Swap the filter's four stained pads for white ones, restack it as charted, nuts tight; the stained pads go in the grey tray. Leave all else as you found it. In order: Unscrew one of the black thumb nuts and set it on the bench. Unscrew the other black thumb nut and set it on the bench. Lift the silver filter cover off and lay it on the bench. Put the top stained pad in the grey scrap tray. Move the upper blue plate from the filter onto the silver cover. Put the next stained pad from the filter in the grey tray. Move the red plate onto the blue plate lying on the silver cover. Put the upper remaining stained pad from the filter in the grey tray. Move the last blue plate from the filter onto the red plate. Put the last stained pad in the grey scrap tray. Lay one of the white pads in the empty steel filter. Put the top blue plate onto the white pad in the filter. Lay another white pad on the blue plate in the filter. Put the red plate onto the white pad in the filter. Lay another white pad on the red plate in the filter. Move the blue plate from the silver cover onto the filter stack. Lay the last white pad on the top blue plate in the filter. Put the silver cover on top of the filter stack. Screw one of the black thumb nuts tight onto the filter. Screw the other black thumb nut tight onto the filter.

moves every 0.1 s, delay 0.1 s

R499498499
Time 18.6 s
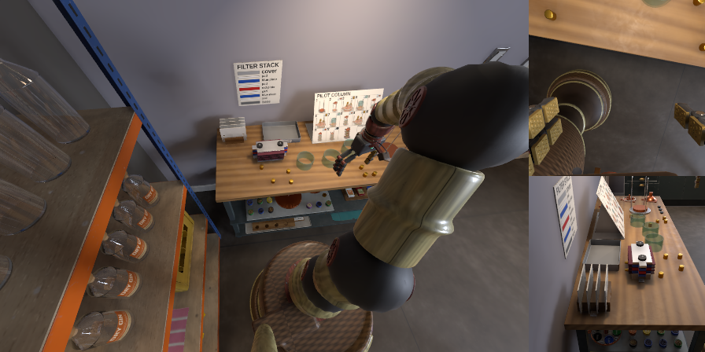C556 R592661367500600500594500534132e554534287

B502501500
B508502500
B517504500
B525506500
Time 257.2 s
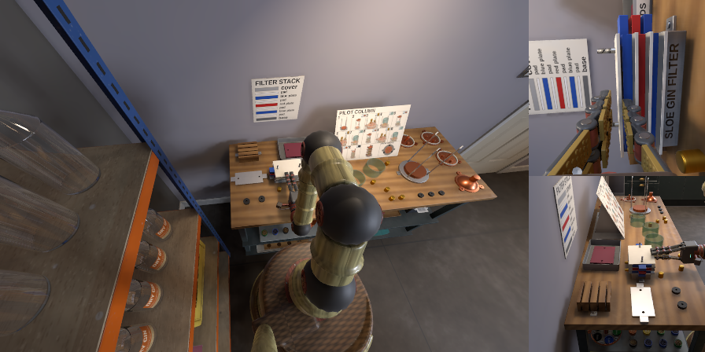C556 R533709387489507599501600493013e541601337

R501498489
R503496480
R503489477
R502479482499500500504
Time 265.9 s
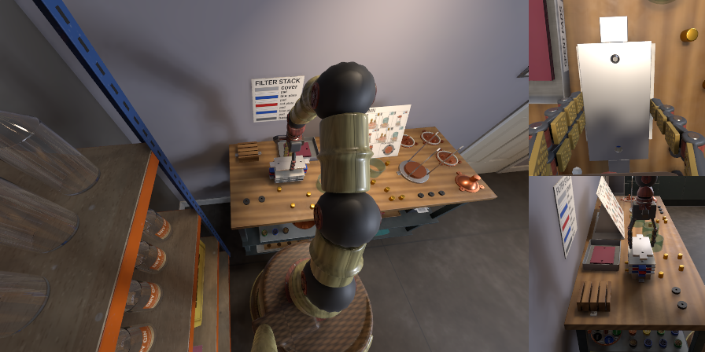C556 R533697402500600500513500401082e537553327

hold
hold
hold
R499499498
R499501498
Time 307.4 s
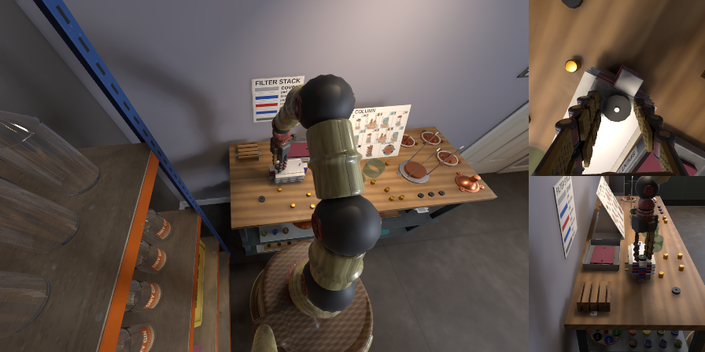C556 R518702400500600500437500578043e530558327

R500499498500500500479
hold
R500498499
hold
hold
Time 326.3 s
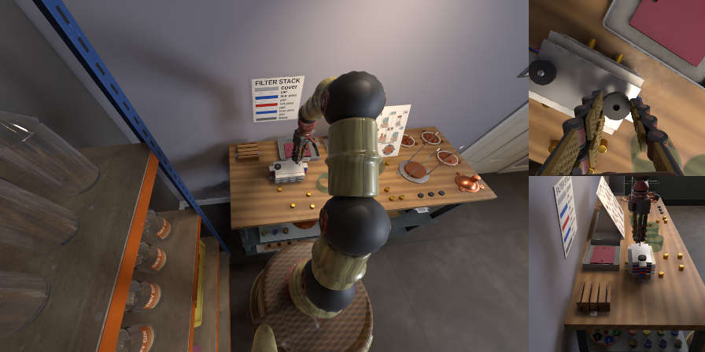C556 R545694407500600500580500560033e543556326

hold
R499498499
hold
hold
R499498498
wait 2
R500498498
R502499497
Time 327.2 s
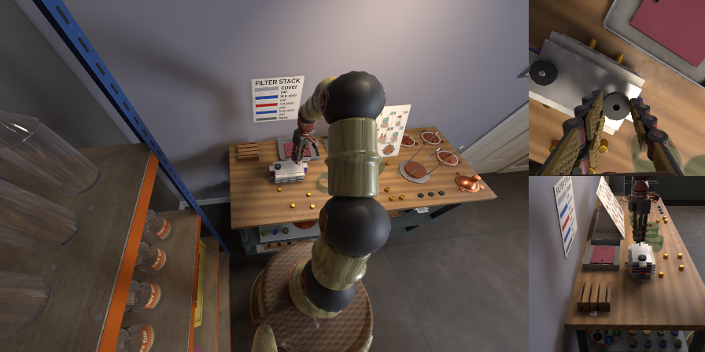C556 R545694407500600500580500560033e543556326

R503500495
R504500494
R503500495
R503500495
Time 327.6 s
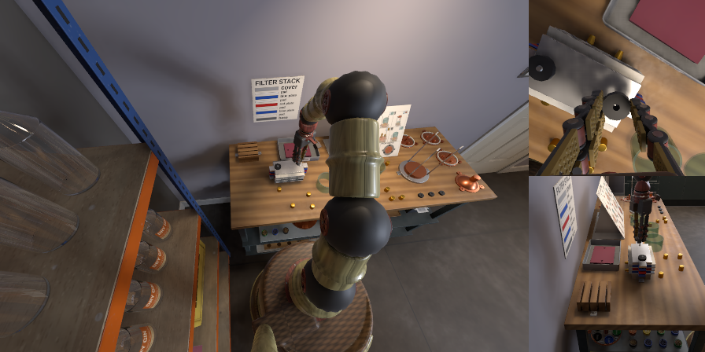C556 R546695406500600500580500560033e543556326

R503501494
R503501494
R503501495
R501502497
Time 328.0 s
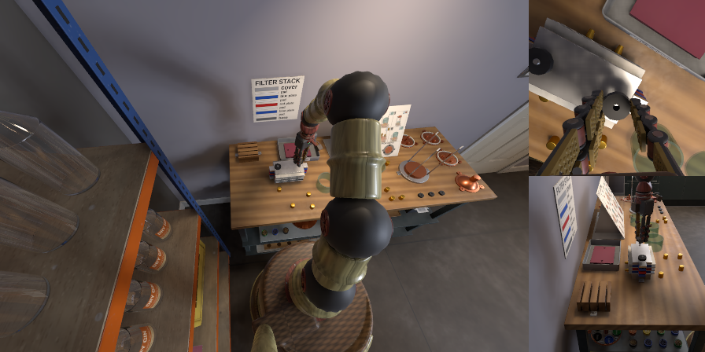C556 R548696404500600500580500560033e544556325

R500503499
R500503499
R500502499
R499502499
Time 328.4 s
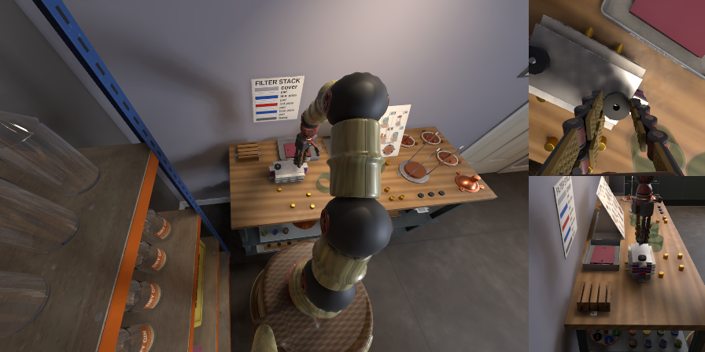C556 R548698404500600500580500560033e544556326

R499504499
R499506499
R500499499
hold
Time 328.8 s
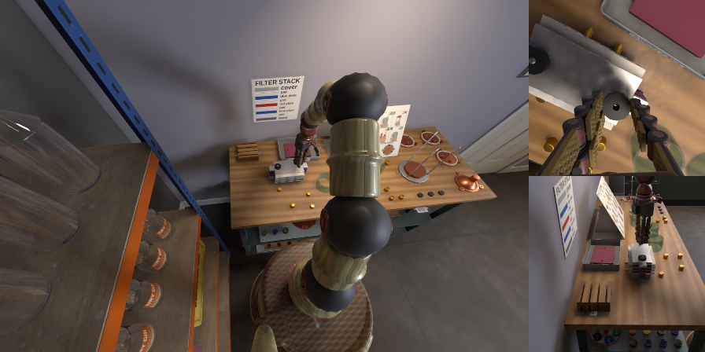C556 R548698404500600500580500560033e544557327

hold
hold
hold
hold
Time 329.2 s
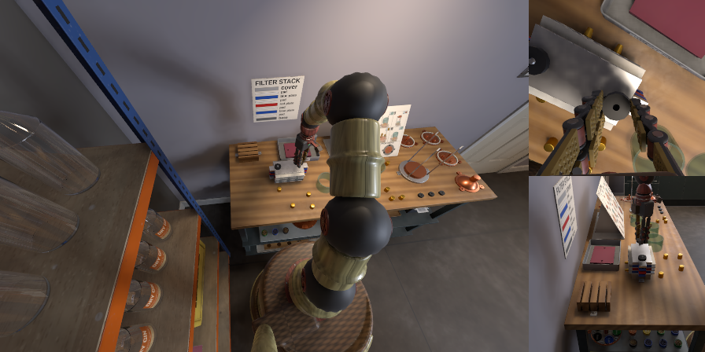C556 R548698404500600500580500560033e544557326

R499497497
R499496497
hold
hold
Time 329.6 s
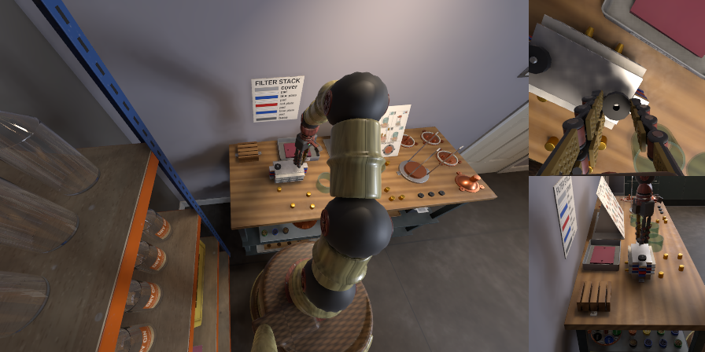C556 R548697403500600500580500560033e544556325

R500498499
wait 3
R500499498
R500501499
R500503499
R499503499
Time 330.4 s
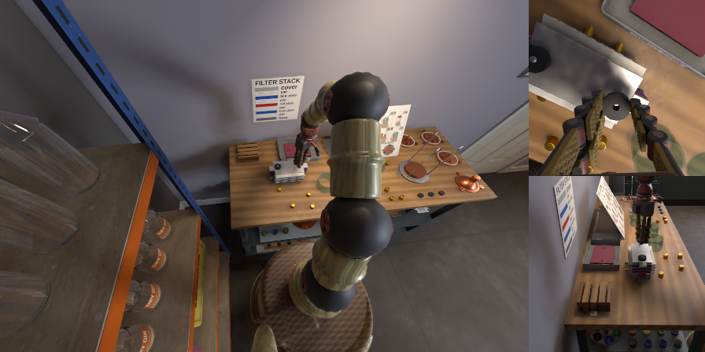C556 R548698403500600500580500560033e544556326

R499505499
R500499499
hold
hold
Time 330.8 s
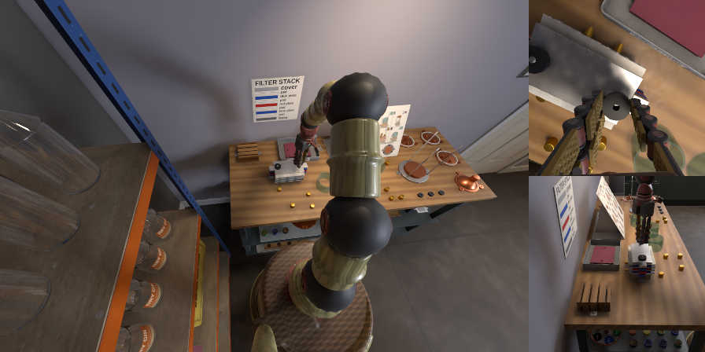C556 R548698404500600500580500560033e544557326

hold
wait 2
R499497499
R499496500
hold
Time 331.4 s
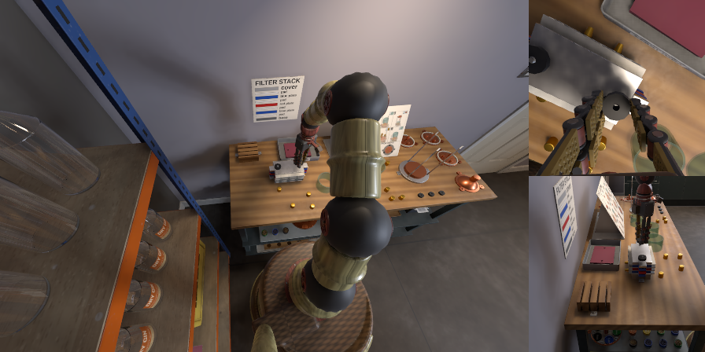C556 R548698403500600500580500560033e544556326

hold
hold
R500499499
R500501499
R500503499
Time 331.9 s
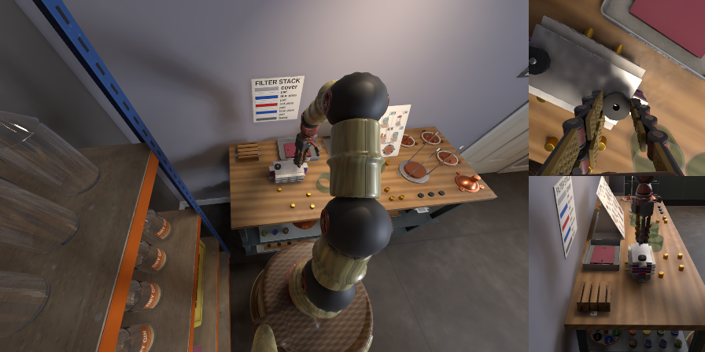C556 R548698404500600500580500560033e544557326

R500503499
R500505499
R500499499
hold
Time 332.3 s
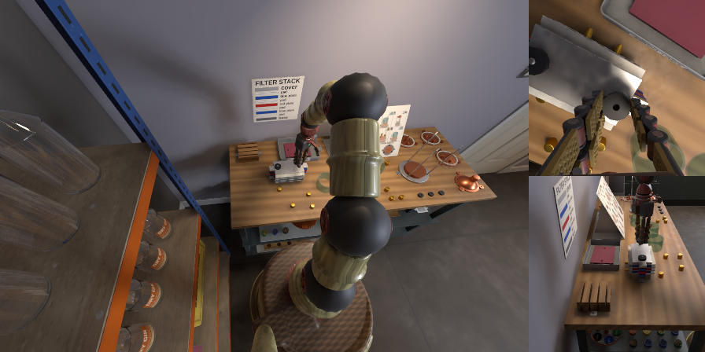C556 R548698404500600500580500560033e544557327

hold
hold
hold
hold
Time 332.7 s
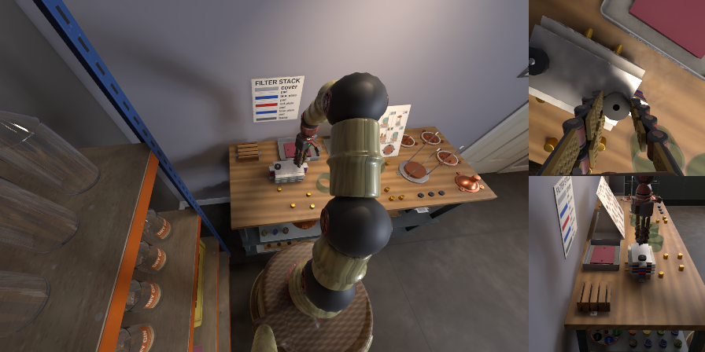C556 R548698404500600500580500560033e544557326

R501497498
R501496498
hold
hold
R500498499
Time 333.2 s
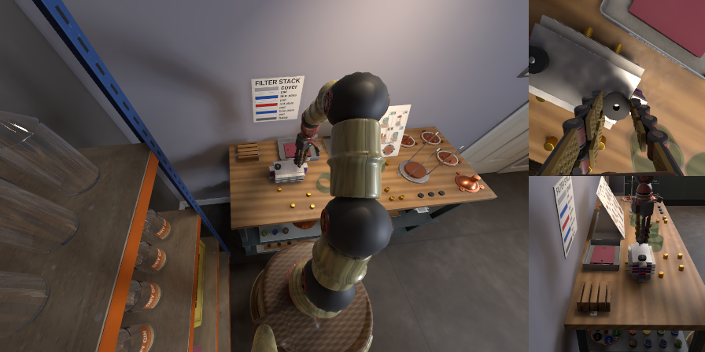C556 R549697404500600500580500560033e544556326

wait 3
R499499499
R499501499
R500503498
R500503498
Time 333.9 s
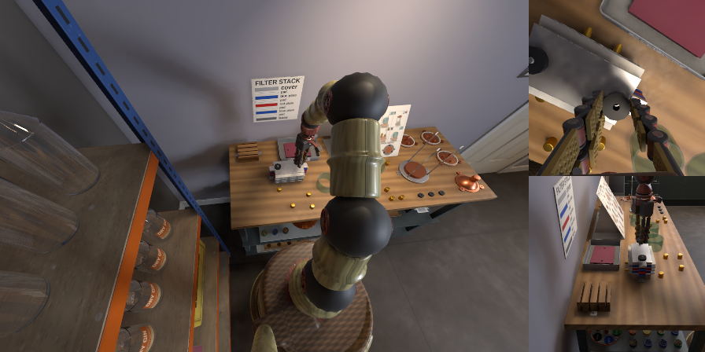C556 R549698404500600500580500560033e544557326

R500503499
R500503499
R500503499
R500503499
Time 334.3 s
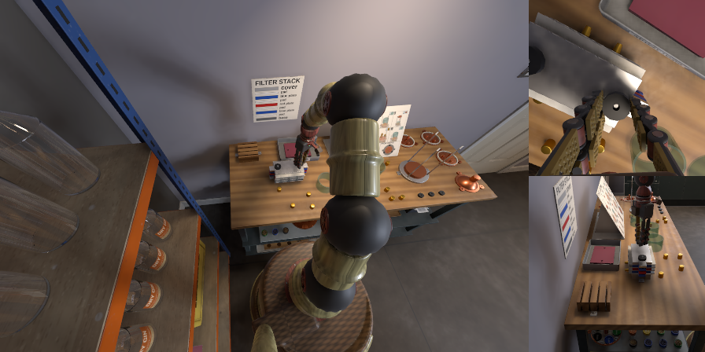C556 R549700404500600500580500560033e545558327

hold
R500500499
R500499499
hold
hold
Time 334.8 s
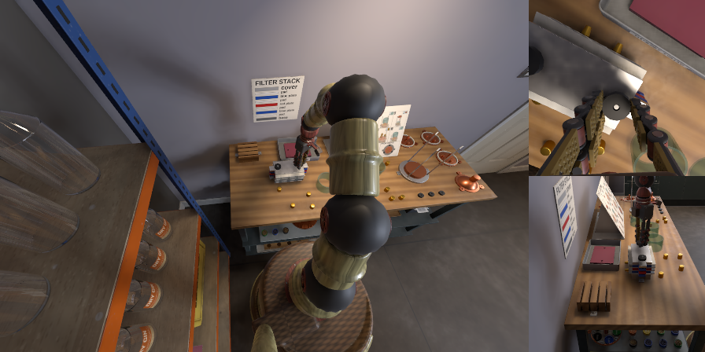C556 R549701404500600500580500560033e545558328

R500499499500522500490
R499499498500545500500
R499499498500553499500
R499499499500553499500
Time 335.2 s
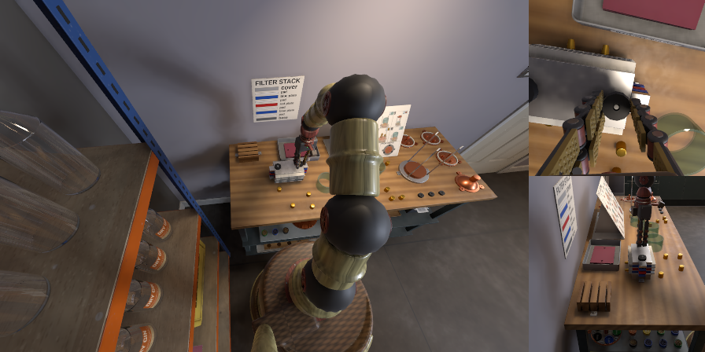C556 R548701404500600500599500512033e545558328

R499499499500553499500
R499499499500554499500
R499499499500554499500
R499499499500553499500
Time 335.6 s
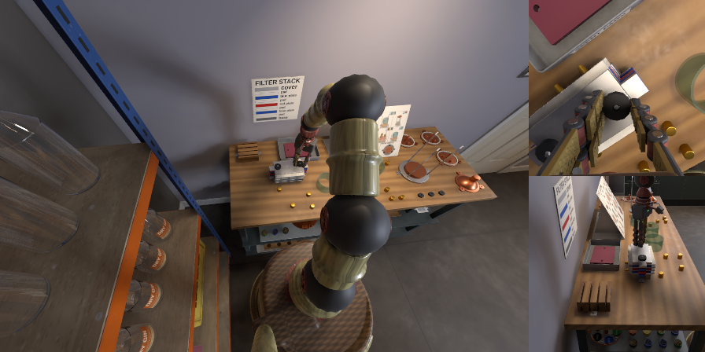C556 R548701404499600500577501437032e544558328

R499499499500553499500
R499499499500554499500
R500499500499554499500
R500499500499553499500
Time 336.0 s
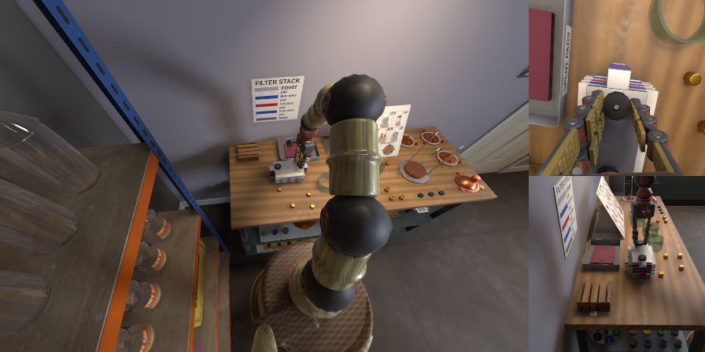C556 R548701404499600501508501400033e544558328

R500499500499553500500
R500499500499554500500
R500499500499554500500
R500499499499553500500
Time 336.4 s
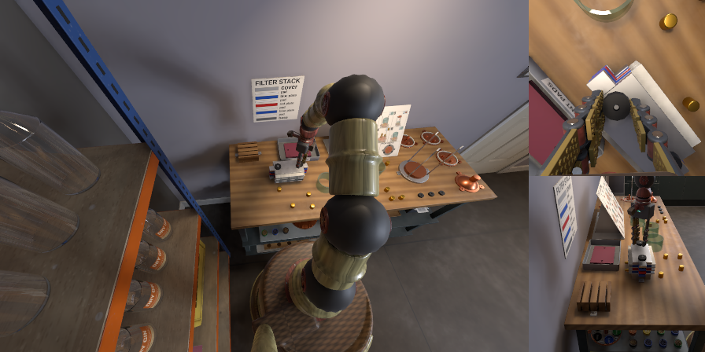C556 R548701404500600501434500425033e544558328

R500499499499553500500
R501499499499550500510
R500499499499532500500
hold
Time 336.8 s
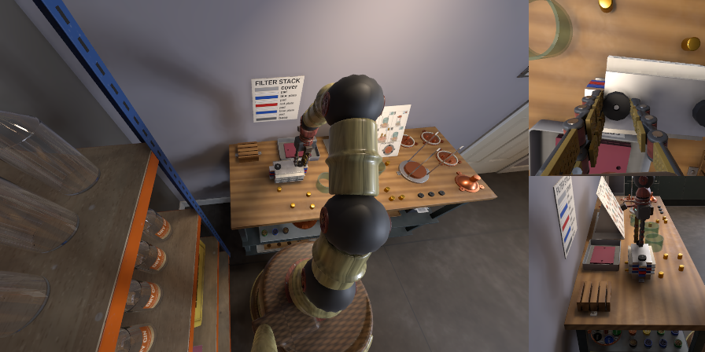C556 R548701405500600500402500482033e544559328

hold
R500499499500500500500
R500498499
hold
